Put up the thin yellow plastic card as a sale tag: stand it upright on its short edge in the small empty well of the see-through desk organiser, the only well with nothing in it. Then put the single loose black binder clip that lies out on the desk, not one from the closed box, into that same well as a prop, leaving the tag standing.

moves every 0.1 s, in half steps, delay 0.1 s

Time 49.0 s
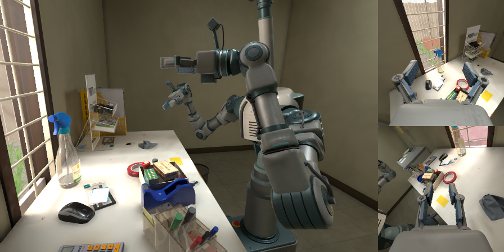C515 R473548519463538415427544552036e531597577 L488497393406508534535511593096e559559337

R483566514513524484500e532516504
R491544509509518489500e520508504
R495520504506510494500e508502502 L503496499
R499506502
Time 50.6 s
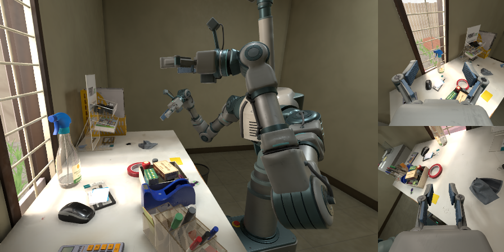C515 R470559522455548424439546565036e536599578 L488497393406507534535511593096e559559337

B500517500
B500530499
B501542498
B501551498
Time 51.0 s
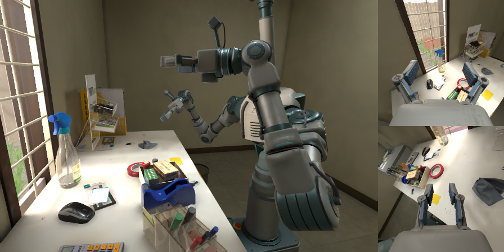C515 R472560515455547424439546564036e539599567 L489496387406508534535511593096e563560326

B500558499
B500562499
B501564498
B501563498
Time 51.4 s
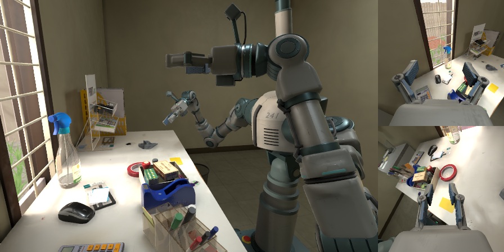C515 R479559489455548424439546565036e546599542 L496497359406507535535511593096e569560300

B500559499
B500553499
B501544499
B501534499
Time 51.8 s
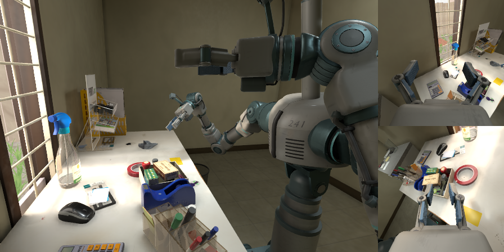C515 R485559465455548425440546565036e553599519 L502497335407507535536510593096e572559278

B500522499
R500500512498500499500 B500510500
hold
hold
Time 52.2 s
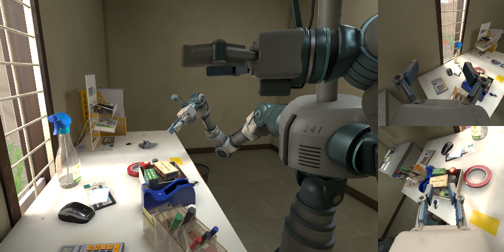C515 R487559457455548425440546565036e554599513 L504497328407507535536510593096e573558273

R500500504
hold
hold
hold
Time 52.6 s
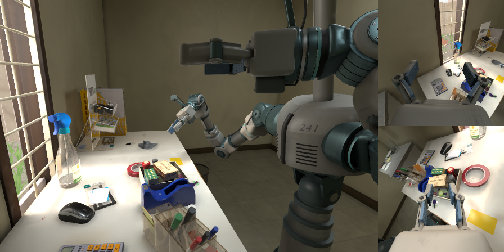C515 R487559459455547424440546565036e554599514 L503497330407508535536511593096e574559273

hold
hold
hold
R504510509506496501500
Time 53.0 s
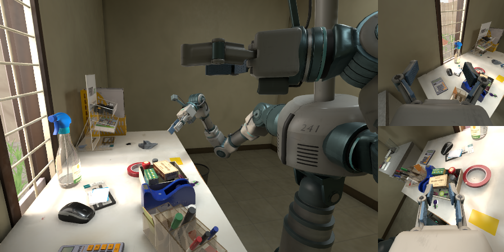C515 R487559458455548425440546565036e554599513 L503497329407507535536511593096e574559272

R506526522512490502500
R508548539523484504500
R509566553532478504500
R511578563537474504500e541482534
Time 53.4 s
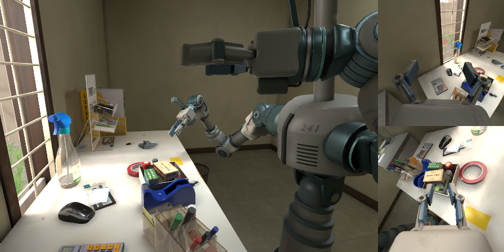C515 R488567464460556427433537565036e559599517 L503497329407507535536511593096e574559273

R513582564540472506500e547472544
R510580551540472506500e534472537
R506576535540472506500e521464537
R498568512540472506500e508452539
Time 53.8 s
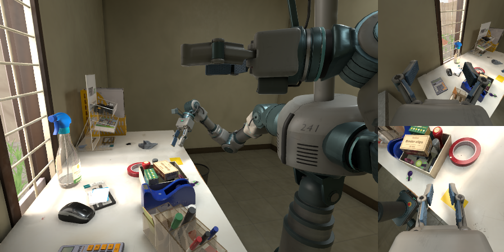C515 R490583475470571437421519558036e566595523 L503497329407507535536511593096e574559273

R495558493537474504500e493456530
R496540486528482504500
R499524490519488503500
R500508496
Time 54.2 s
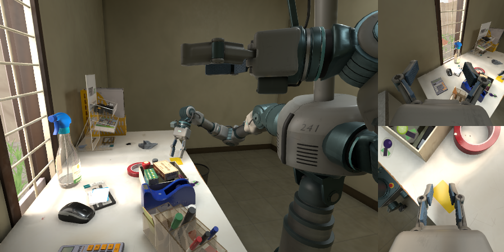C515 R489597476479586453410502544036e566586529 L503497329407508535536511593096e574559273

hold
R503496499
hold
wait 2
R502496496
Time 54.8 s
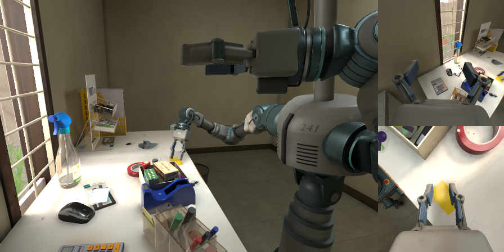C515 R488598476479587455410500543036e566586529 L503497329407508535536511593096e574559273

hold
hold
hold
R503500499
R504504502
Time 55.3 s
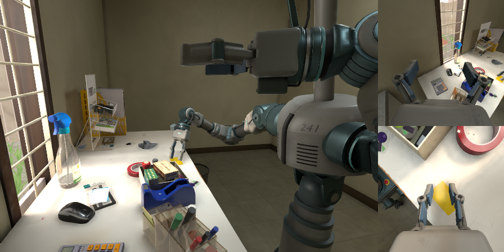C515 R488598475479587455410500543036e566586529 L503497329407507535536511593096e574559273

R504506505
R504506505
R505506503
R505506503
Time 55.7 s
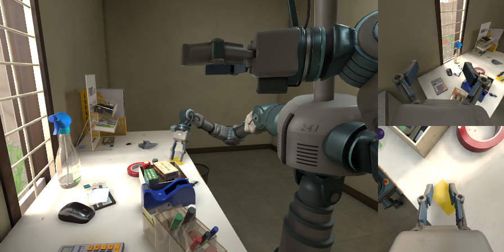C515 R489600476479587455410500543036e567587529 L503497329407508535536511593096e574559273

R505506503
R504508502
R502508501
R503508499
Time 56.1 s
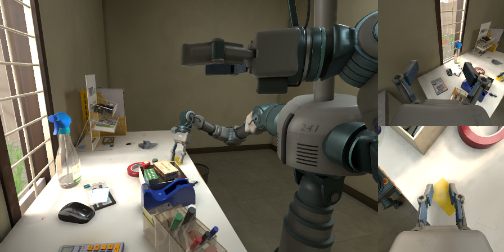C515 R489602477479587455410500543036e568588529 L503497329407508535536511593096e574559273

R503496499
hold
hold
hold
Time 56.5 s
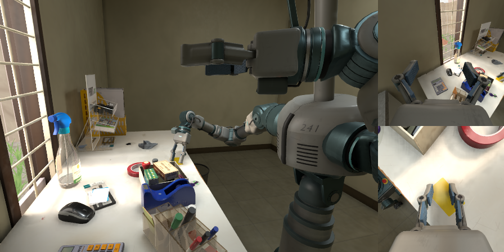C515 R489602477479587455410500543036e568588529 L503497329407508535536511593096e574559273

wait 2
R501500498
R503502499
R509502500502506501500
R516502504500514500500
R527502506500524500500
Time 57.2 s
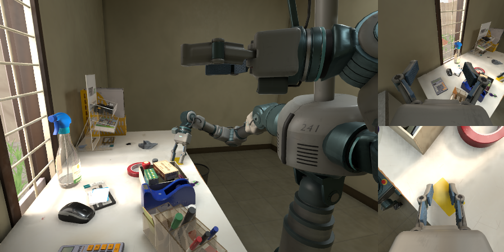C515 R491602477476587456412500547036e571589528 L503497329407507535536511593096e574559273

R534502509500530500500
R535502510500534500500
R535502510499536497500
R535502510499536497500
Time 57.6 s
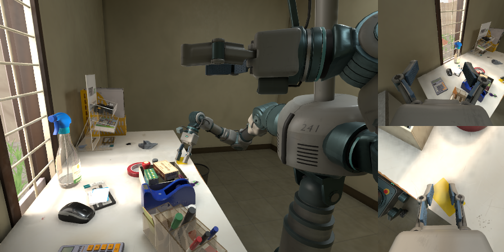C515 R497602479466586463426500567036e580594526 L503497329407507535536511593096e574559273

R535502510501534498500
R530502507501528498500
R522502505500520500500
hold
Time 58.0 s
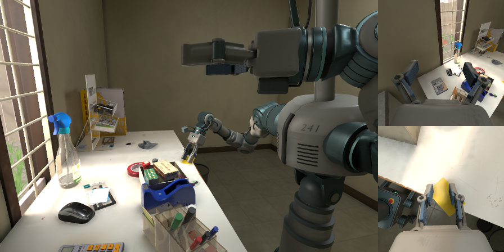C515 R503602481459586470441499580036e588598524 L503497329407507535536511593096e574559273

R505502503501504498500
hold
hold
R502498501
R503492499
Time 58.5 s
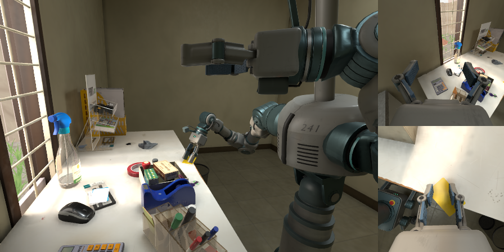C515 R503602481459587471442499581036e588598524 L503497329407507535536511593096e574559273

R509484500496500498500
R516478504493500496500
R531476510484502491500
R544478515473504487494e532504495
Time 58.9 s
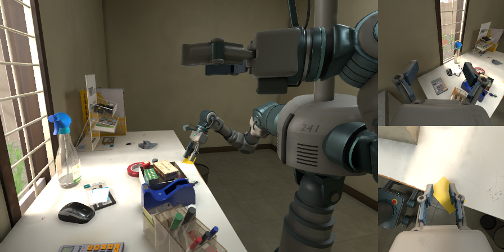C515 R506599482461586468442504581036e589598523 L503497329407507535536511593096e574559273

R544488520464506482500e546492503
R536498522461508480500e545492502
R525506525459508480500
R519512527459508480500
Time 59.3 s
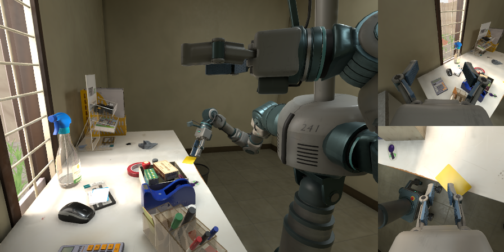C515 R514598486469579448449533579030e598598522 L503497329407507535536511593096e574559273

R516512525457512483500
R515508522459516487500
R513506521460522489500
R512506520461524492500
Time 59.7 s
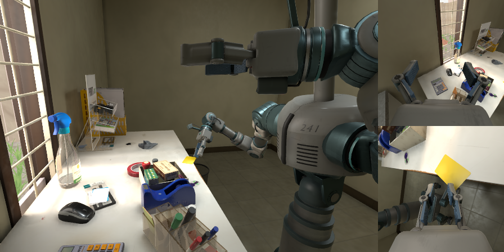C515 R517600491472565430460559570030e602601518 L503497329407508535536511593096e574559273

R512504520462526495500
R512504520463526493500
R511504522461526492500
R509506521460526494500
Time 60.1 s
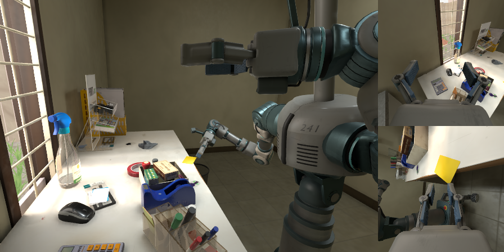C515 R519602495461545420476579556030e609607509 L503497329407508535536511593096e574559273

R509506521460526494500
R511504522461526492500
R510504519463526493500
R506506515463526493500e512522449
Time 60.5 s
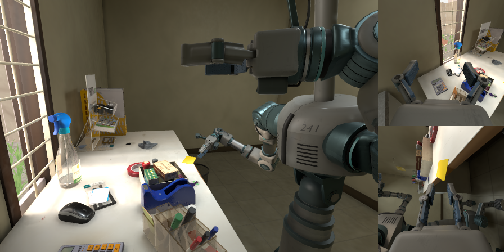C515 R521604501444520419491595530030e615612498 L503497329407508535536511593096e574559273

R495508504463526493500
R487508495466524495500
R484506487474516497500
R485502485483510498500
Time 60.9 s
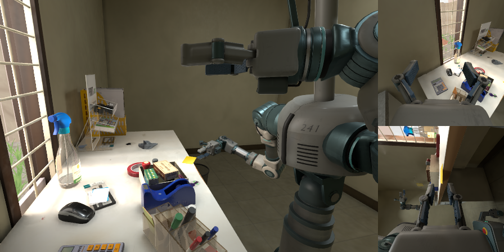C515 R519606501431503428499600505030e616617487 L503497329407508535536511593096e574559273

R491500491
R499498497498502499500
hold
hold
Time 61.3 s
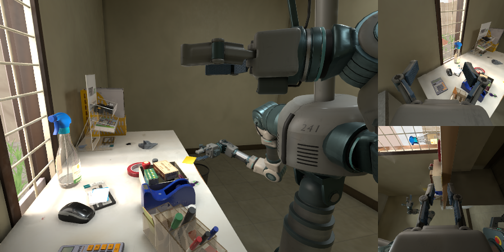C515 R518607500429500430500600500030e616617485 L503497329407507535536511593096e574559273

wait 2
R501498503
R501500503
hold
R502498501
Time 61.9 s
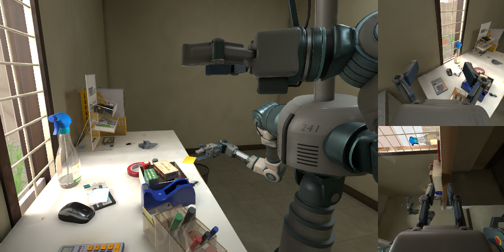C515 R518607500429500430500600500030e616617485 L503497329407507535536511593096e574559273

hold
hold
R496496495
R490496490
R483496481
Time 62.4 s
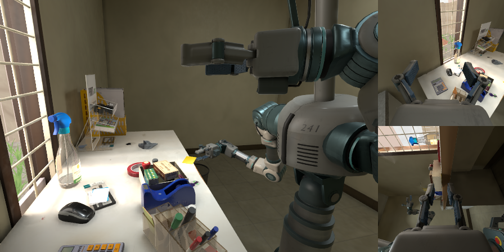C515 R516607499429500430500600500030e615618485 L503497329407507535536511593096e574559273

R480496478
R484496480502500501500
R487496486
R495498493
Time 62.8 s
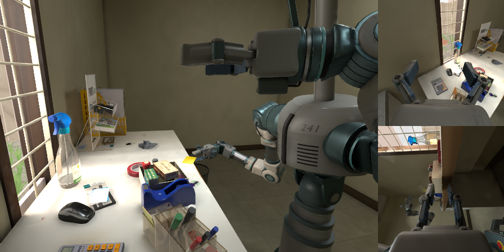C515 R513607495429500430500600500030e614618484 L503497329407507535536511593096e574559273

hold
hold
R502498501500500500470
hold
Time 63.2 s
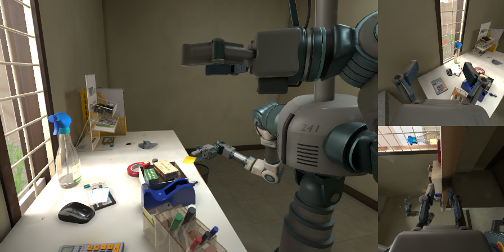C515 R512607495429500430500600501030e613619484 L503497329407507535536511593096e574559273

hold
hold
hold
hold
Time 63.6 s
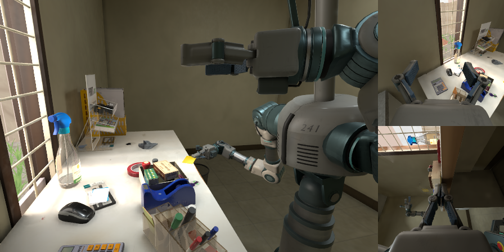C515 R512607495429500430500600501000e613619484 L503497329407507535536511593096e574559273

R501494498
R503484499
R502474501
R502468501e493500505
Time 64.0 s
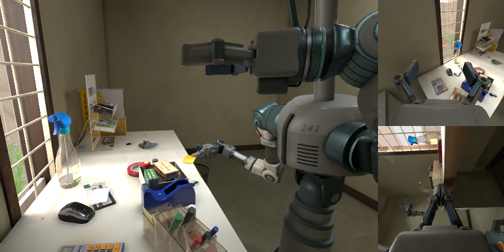C515 R512604495429500430500600501000e613618485 L503497329407507535536511593096e574559273

R500468500
R501480498
R503490499499498502500
hold
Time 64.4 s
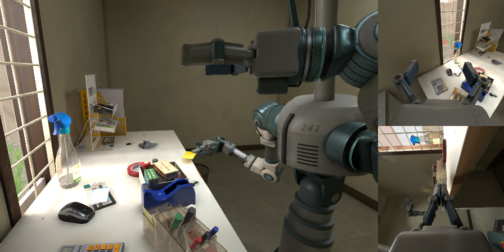C515 R512600495429500430500600500000e613618486 L503497329407507535536511593096e574559273

hold
R505482503504498505500
R507464504510494510500
R506442497517486519500
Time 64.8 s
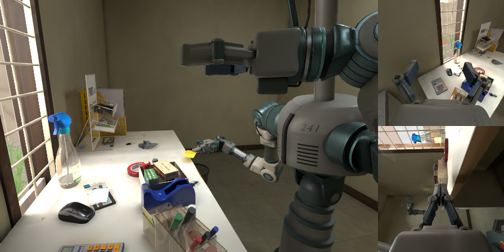C515 R513597495431500428496600504000e612618488 L503497329407507535536511593096e574559273

R503424486522480526500
R496418466526478532500
R489422450527476533500
R484424438527476533500e434498532
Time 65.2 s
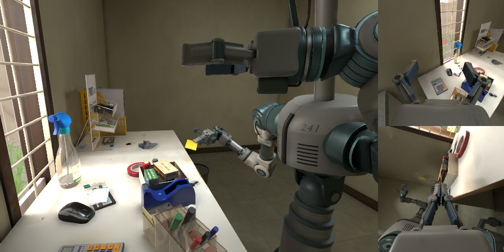C515 R512581489443501418473594520000e604616497 L503497329407507535536511593096e574559273

R483424436529476534500e427496533
R483426436529476534500
R483426436527476533500
R483426436527478533500
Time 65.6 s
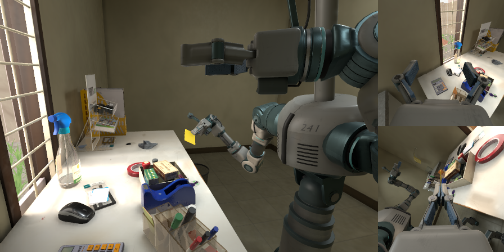C515 R507565474458507409446579531000e587613505 L503497329407507535536511593096e574559273

R483426436527478533500
R483428436527476533500
R482428437527476533500
R480428437526476535500
